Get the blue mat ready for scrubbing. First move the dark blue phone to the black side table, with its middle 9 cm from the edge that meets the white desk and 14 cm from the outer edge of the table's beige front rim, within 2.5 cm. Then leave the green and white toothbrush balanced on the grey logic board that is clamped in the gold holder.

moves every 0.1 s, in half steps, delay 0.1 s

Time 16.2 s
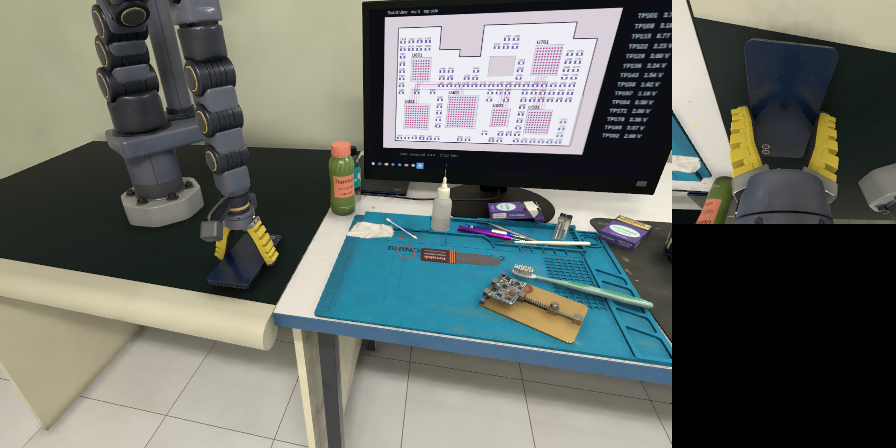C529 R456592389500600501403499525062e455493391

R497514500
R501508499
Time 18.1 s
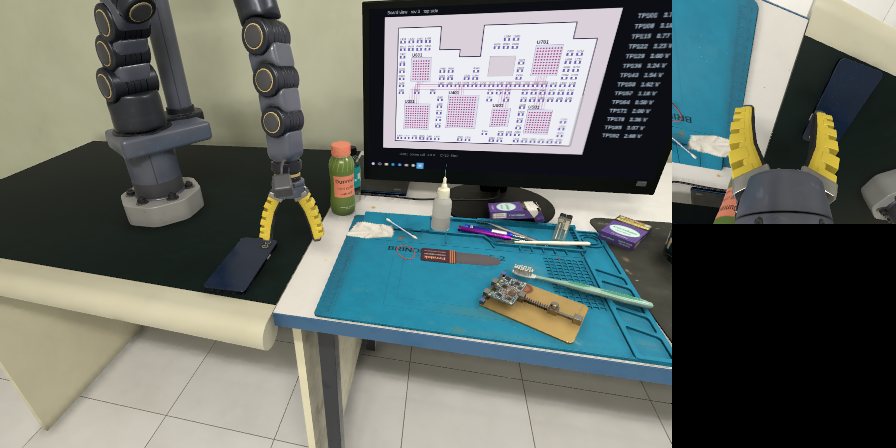C529 R481580386499598481400499501055e468484408

R620496485465458494492
R616500486465456491500
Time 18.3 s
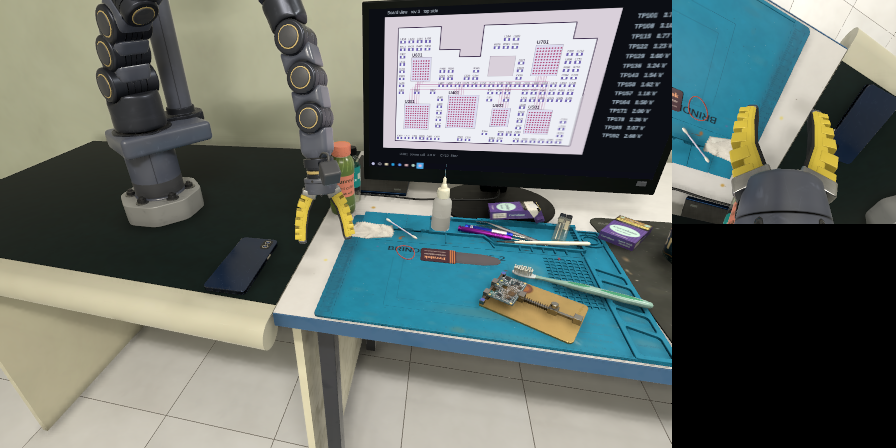C529 R497579384506594466402500482047e477490420

R614500487465454491492
R617500487465454488500e507554507
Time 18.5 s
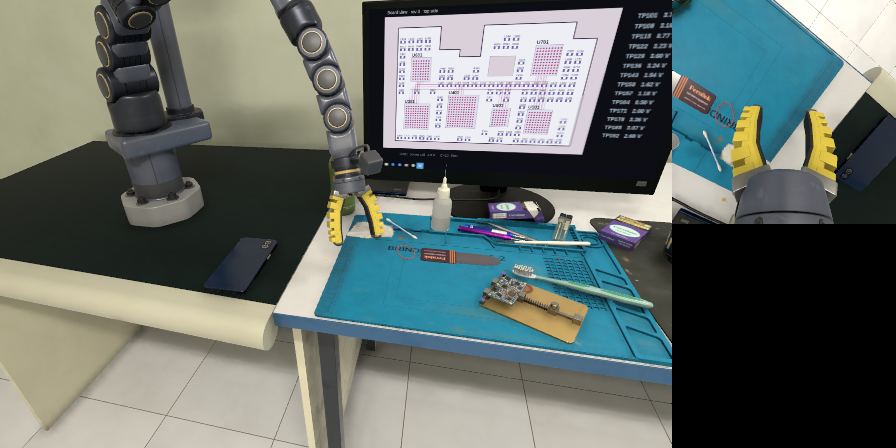C529 R507580383513590459405500470043e479493422

R617500487467456484491e505554482
R618500486471456480500e505556463
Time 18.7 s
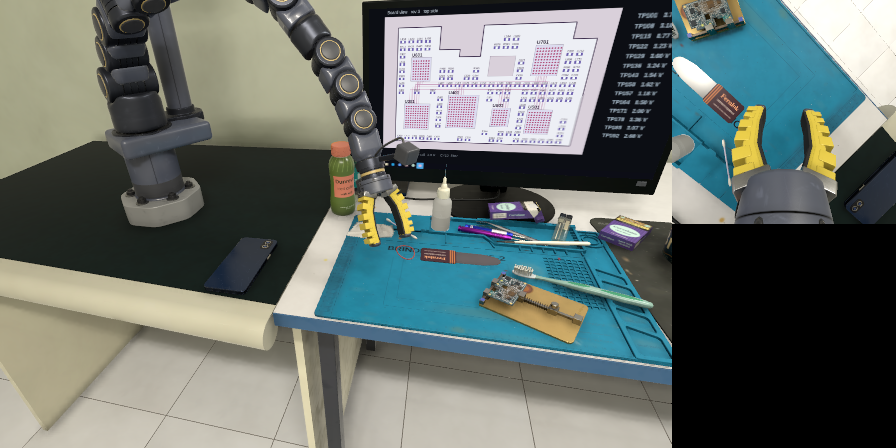C529 R519580382524584451411499454036e479499424

R617498484473456479493e507560454
R613496483474460477500e510562448
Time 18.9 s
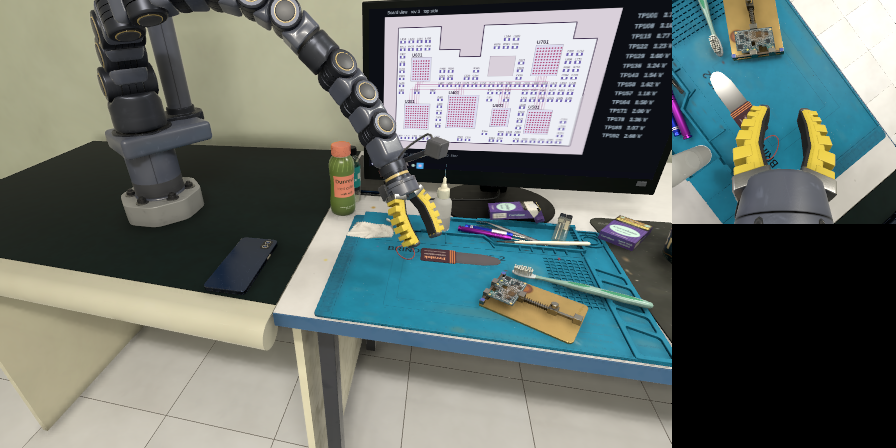C529 R532579381539576448420500441030e480505420

R607496482479466479494e510570448
R596502482483472481500e510576451
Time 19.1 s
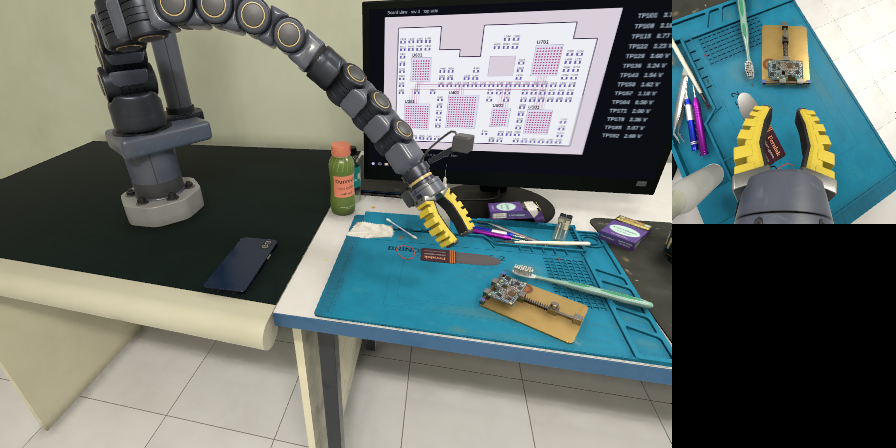C529 R547579380554566448431501428024e482515413

R585508481485476484500
R568518483489480488500
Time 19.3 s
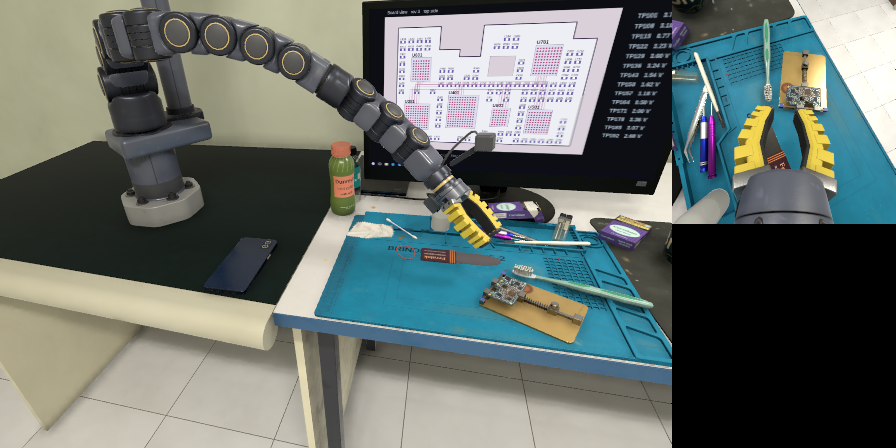C529 R554579379561561450436501423024e483519411

R555526484492486491500
R542530487495492494500
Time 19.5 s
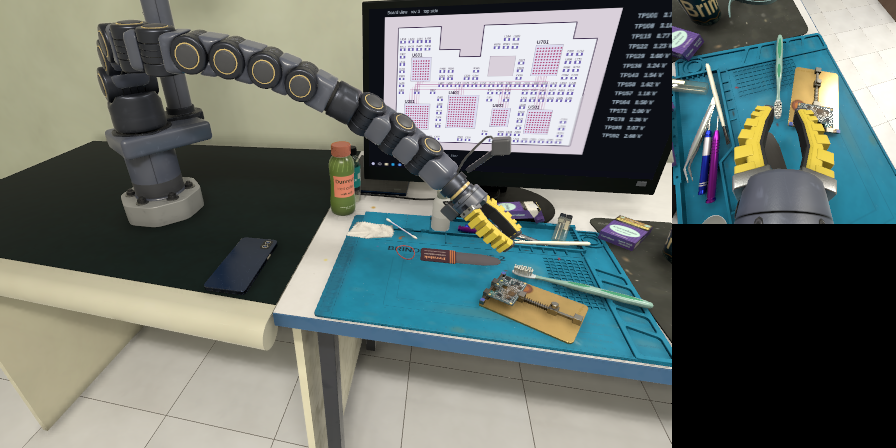C529 R561581378567557452441501419024e486526409

R528528489e525536507
R515520492e519518510
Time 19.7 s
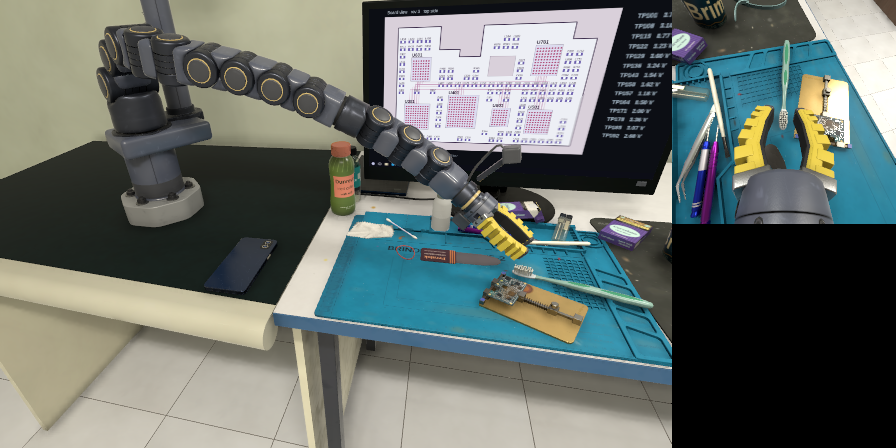C529 R565585377568555453443501418024e488532409

R507510496e510508505
R502506496e504506502
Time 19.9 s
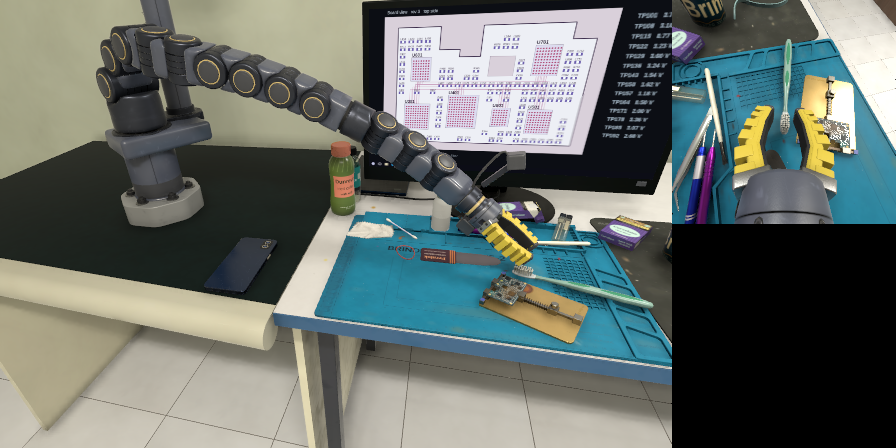C529 R567586376569555453443501418024e491534410

Re503502500
hold
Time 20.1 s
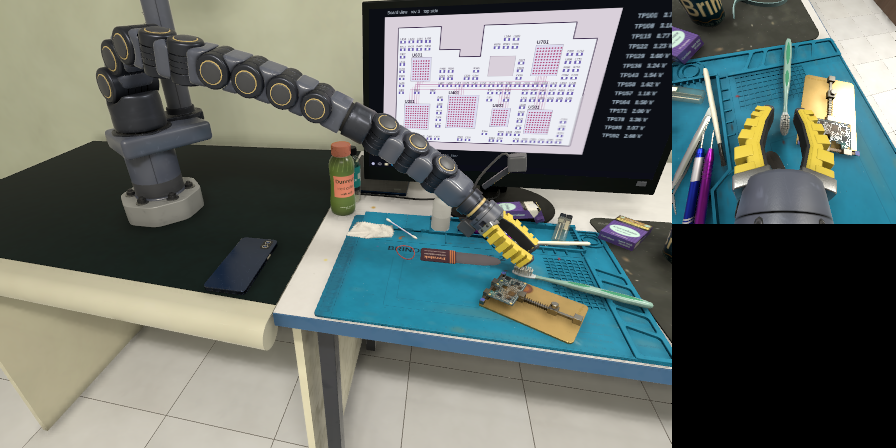C529 R567587376569555453443500418024e491535410

R501500499
hold
